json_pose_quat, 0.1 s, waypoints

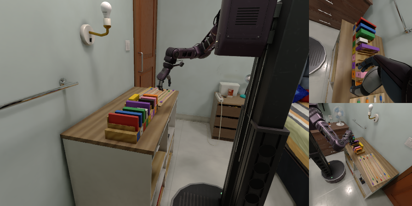R 364 -199 966, -13 -32 -94, 61 72 -33, 47, tips 13 9 104, 20 69 105, 5 69 105, -8 34 55, -18 33 50. Base. Camera 184 752 1214, 24 -91 -34, -96 -26 3
{"arm": {"position": [0.364, -0.199, 0.966], "rotation": [0.005, -0.328, -0.928, 0.176], "gripper": 0.047, "thumb": [0.013, 0.009, 0.104], "index": [0.020, 0.069, 0.105], "middle": [0.005, 0.069, 0.105], "ring": [-0.008, 0.034, 0.055], "little": [-0.018, 0.033, 0.050]}, "base": [0.000, 0.000, 0.000]}

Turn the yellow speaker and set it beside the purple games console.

{"arm": {"position": [0.370, -0.202, 0.969], "rotation": [0.006, -0.426, -0.893, 0.144], "ring": [-0.009, 0.034, 0.055], "little": [-0.018, 0.032, 0.050]}}
